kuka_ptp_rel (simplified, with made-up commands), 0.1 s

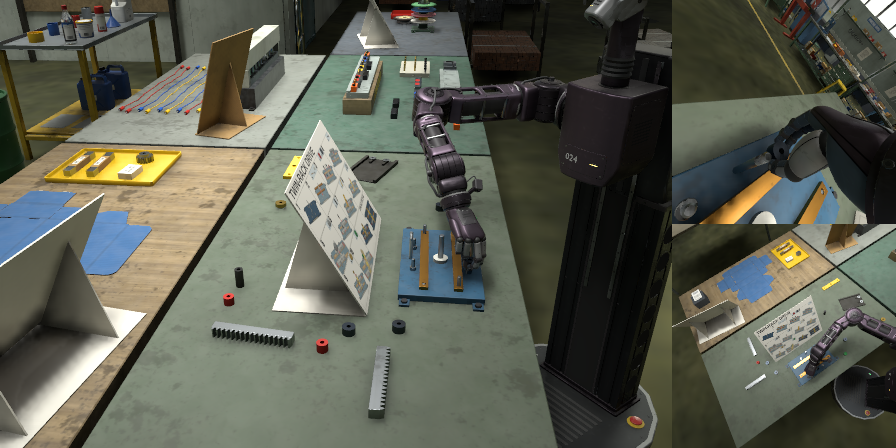R joints 93 28 -104 91 104 -41 -22, 513 31 46, 3 0 -100, 21 98 1, 20, tips 13 22 104, 20 55 106, 5 54 105, -8 35 52, -18 34 47. Torso joints 642. Base. Camera 1381 830 739, -49 -74 -46, -83 56 -2

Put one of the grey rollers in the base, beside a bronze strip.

PTP_REL {A1 -0.34, A2 -0.02, A3 -0.08, A4 -0.08, A5 -0.24, A6 0.22, A7 -0.07}
GRIP(20.7)
SET_thumb({thumb_x -0.3, thumb_y -2.0, thumb_z 0.0})
SET_index({index_x 0.1, index_y 2.0, index_z 0.0})
